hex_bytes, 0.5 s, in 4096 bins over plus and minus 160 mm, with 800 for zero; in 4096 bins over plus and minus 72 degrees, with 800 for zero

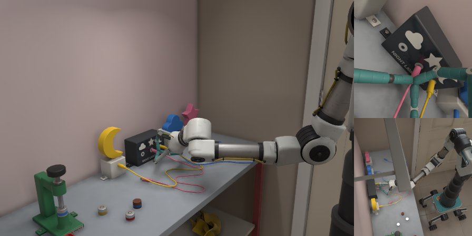R -97 485 1130, -57 53 63, 50 -38 78, 2, tips 0 -6 167, 5 3 165, -7 7 169. Base. Camera 520, -1 29 96, 100 2 0

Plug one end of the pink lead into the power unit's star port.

864821870800800800FFF800800800800800800800800800800800800
